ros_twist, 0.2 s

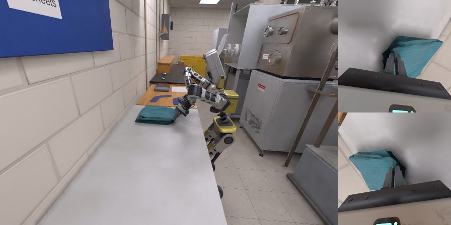R 383 -102 916, 62 3 -79, -79 3 -62, 5. L 398 98 917, 61 -8 -79, 79 -4 62, 6. Base. Camera 414 1322 1501, 3 -91 -41, -100 -5 4

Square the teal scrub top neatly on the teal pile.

right_twist: {linear: {x: 0.010, y: 0.000, z: 0.006}, angular: {x: -0.01, y: 0.05, z: 0.00}}
right_gripper: {position: 0.020}
left_twist: {linear: {x: 0.007, y: -0.002, z: 0.006}, angular: {x: -0.01, y: 0.05, z: 0.00}}
left_gripper: {position: 0.012}
cmd_vel: {linear: {x: 0.000, y: 0.000}, angular: {z: 0.00}}
